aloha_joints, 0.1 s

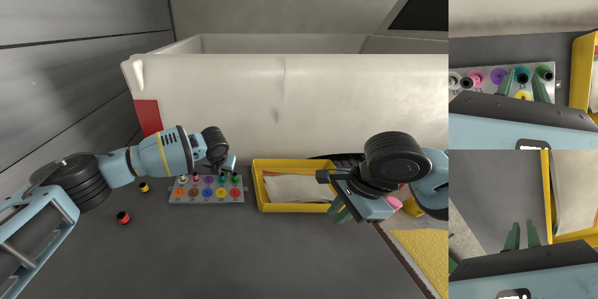R joints 95 66 -64 129 87 -100 -30, 393 -296 128, -1 0 -100, 100 0 -1, 15. L joints 106 13 -87 79 65 -77 51, 602 9 58, 29 -9 -95, -29 -96 0, 37. Torso joints 400. Base. Head 0 40. Camera 201 0 515, 77 0 -64, 0 -100 0
[1.847, 0.226, -1.511, 1.384, 1.137, -1.344, 0.888, 0.33, 1.666, 1.151, -1.119, 2.243, 1.524, -1.745, -0.518, 0.14, 0.400, 0.000, 0.000, 0.000, -0.001, 0.697]

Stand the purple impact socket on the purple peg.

[1.887, 0.281, -1.506, 1.440, 1.172, -1.373, 0.914, 0.33, 1.666, 1.149, -1.119, 2.243, 1.524, -1.746, -0.516, 0.14, 0.401, 0.000, 0.000, 0.000, -0.003, 0.697]
